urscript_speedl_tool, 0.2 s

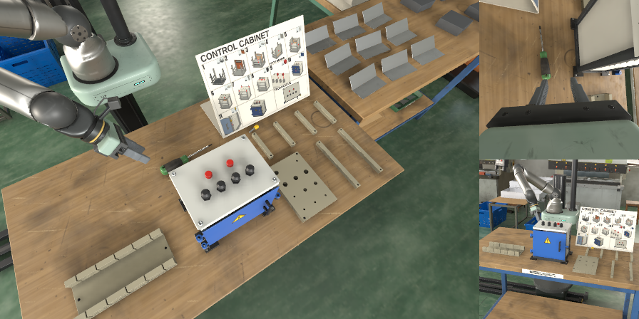R -268 591 334, 55 84 0, 52 -34 -78, 45. Base. Camera 750, 2 88 47, 100 -2 0

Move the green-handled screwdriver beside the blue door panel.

speedl(in_tool([-0.072, -0.183, 0.121, -0.14, -0.14, -0.25]), a=5)
rq_move(152)
set_base([0.000, 0.000, 0.00])
